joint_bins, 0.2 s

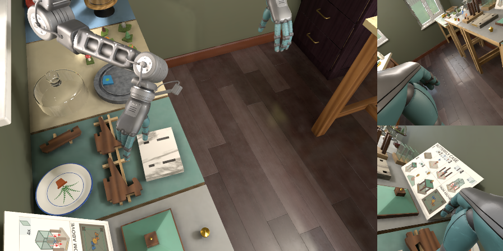R joints -25 12 10 115 -36 -87 87, 303 -507 161, 2 -26 -97, -1 -97 26, 52, tips 15 1 125, 15 92 125, 6 44 74, -10 40 66. L joints 19 15 -34 99 32 -65 -6, 516 19 227, 0 -10 -100, -72 69 -7, 96, tips 15 12 123, 21 -106 124, 4 -106 125, -13 -107 122. Torso joints 708. Base. Camera 613 -798 837, -25 51 -82, 90 43 -1

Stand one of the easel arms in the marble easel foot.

123 129 133 120 133 137 160 138 128 128 128 128 128 128 128 128 128 128 128 128 128 128 128 128 128 128 128 255 128 128 128 128 128 128 128 128 128 128 128 128 129 128 128 128
